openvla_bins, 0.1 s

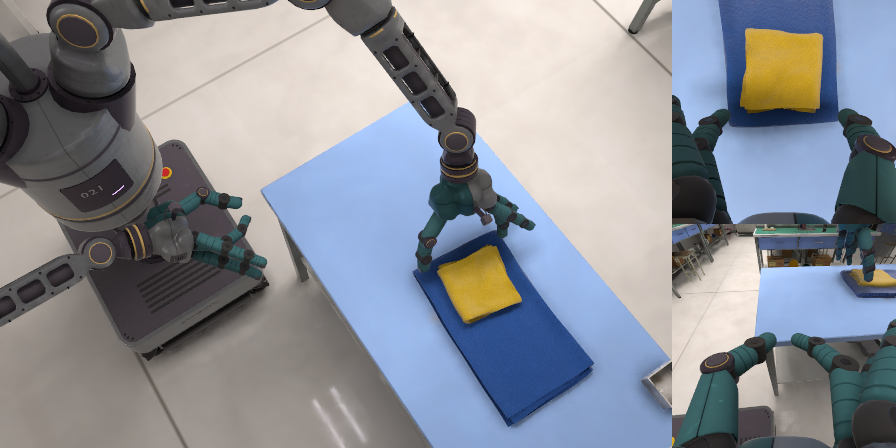R -250 -27 1644, 84 -27 47, 46 81 -36, 25, tips 0 -28 232, 37 164 207, 0 25 234, -37 160 211. L 318 54 1618, 17 73 66, -91 37 -17, 193, tips 0 112 232, 37 -164 207, 0 -109 235, -37 -164 207. Camera 2396, -5 -37 -93

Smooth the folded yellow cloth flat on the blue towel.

128 128 128 128 128 128 31 128 128 128 128 128 128 128 128 128 128 128 128 128 129 127 129 128 129 244 128 128 128 128 128 128 128 128 128 128 128 128
